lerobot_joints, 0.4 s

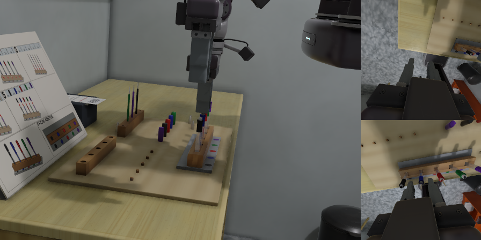R joints -39 40 30 91 0 20 38, 361 55 142, 0 0 -100, 2 -100 0, 34. L joints 25 13 29 113 0 25 -24, 346 320 256, 0 0 -100, 1 -100 0, 34. Torso joints 841. Base. Camera 256 1071 369, 15 -96 -25, -98 -17 9
{"right_j1.pos": -38.9, "right_j2.pos": 39.6, "right_j3.pos": 29.8, "right_j4.pos": 91.0, "right_j5.pos": 0.3, "right_j6.pos": 19.6, "right_j7.pos": 37.7, "right_grip.pos": 37, "left_j1.pos": 24.6, "left_j2.pos": 13.2, "left_j3.pos": 29.3, "left_j4.pos": 112.9, "left_j5.pos": -0.2, "left_j6.pos": 24.7, "left_j7.pos": -24.1, "left_grip.pos": 36, "t1.pos": 840.6, "forward.pos": 0.0, "left.pos": 0.0, "turn_left.pos": 0.0}

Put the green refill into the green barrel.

{"right_j1.pos": -37.5, "right_j2.pos": 35.9, "right_j3.pos": 28.5, "right_j4.pos": 92.7, "right_j5.pos": 0.3, "right_j6.pos": 22.8, "right_j7.pos": 36.3, "right_grip.pos": 37, "left_j1.pos": 24.6, "left_j2.pos": 13.2, "left_j3.pos": 29.3, "left_j4.pos": 112.9, "left_j5.pos": -0.2, "left_j6.pos": 24.7, "left_j7.pos": -24.1, "left_grip.pos": 36, "t1.pos": 840.6, "forward.pos": 0.1, "left.pos": 0.0, "turn_left.pos": 0.0}
